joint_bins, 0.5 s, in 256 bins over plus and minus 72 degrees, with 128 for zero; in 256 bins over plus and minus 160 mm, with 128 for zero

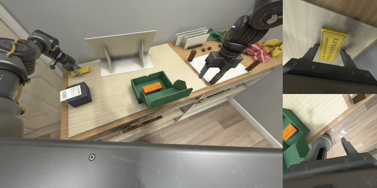R joints 125 43 -120 116 -75 21 -21, 470 -320 213, 0 0 -100, 0 -100 0, 72. L joints 88 34 -129 31 -51 48 41, 663 498 29, 14 -28 -95, 89 46 0, 73. Torso joints 748. Base. Head 2 57. Camera 120 2 580, 54 2 -84, 4 -100 0

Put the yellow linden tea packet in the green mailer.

128 128 128 128 128 128 128 168 128 128 128 128 128 128 128 149 128 128 128 128 128 128
